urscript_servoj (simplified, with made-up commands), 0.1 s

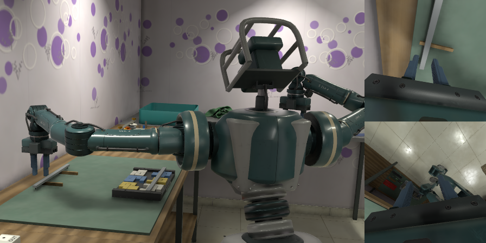R joints 114 64 -80 117 -64 113 -69, 341 -271 221, -1 0 -100, -78 -62 0, 57. L joints 76 88 -68 62 85 -97 -46, 339 688 66, 0 0 -100, -33 -94 0, 31. Torso joints 262. Base. Camera -1118 485 499, 96 -20 -17, -20 -98 3
right: servoj([1.9961, 1.1122, -1.3888, 2.0446, -1.1112, 1.9708, -1.2002])
right: rq_move(122)
left: servoj([1.3345, 1.5324, -1.1878, 1.0794, 1.4917, -1.6959, -0.7987])
left: rq_move(184)
set_torso([0.262])
set_base([0.000, 0.000, 0.0000])

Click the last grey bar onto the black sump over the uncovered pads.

left: servoj([1.3373, 1.5112, -1.1838, 1.0668, 1.4807, -1.6986, -0.7914])
set_base([0.000, 0.000, 0.0001])
